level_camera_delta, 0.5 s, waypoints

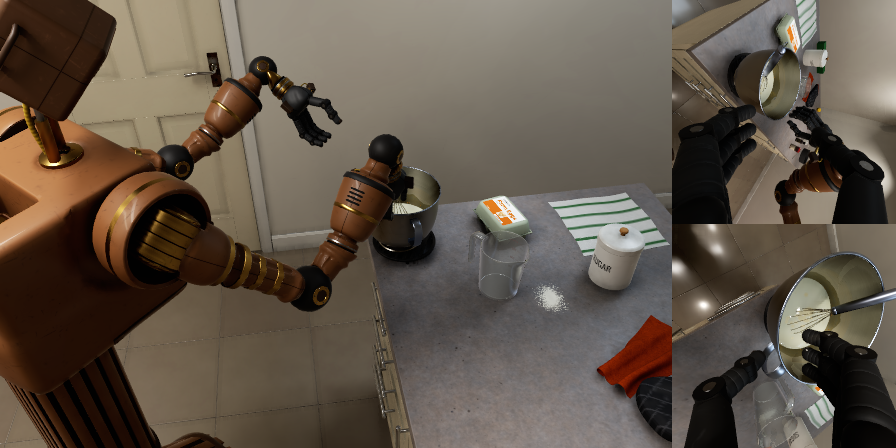R 95 966 1230, 9 93 36, 24 -37 90, 42, tips 0 -31 145, 23 29 147, 0 29 147, -23 28 147. L -62 859 1435, 73 56 -40, 49 -83 -27, 64, tips 0 42 145, 23 -40 146, 0 -40 146, -23 -40 147. Camera 1193, -3 64 77, 100 5 0

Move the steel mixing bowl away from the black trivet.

R499529500500500500488t500511498i500494499m500494499r500493499 L499499499500500500501t500500500i500500500m500500500r500500500
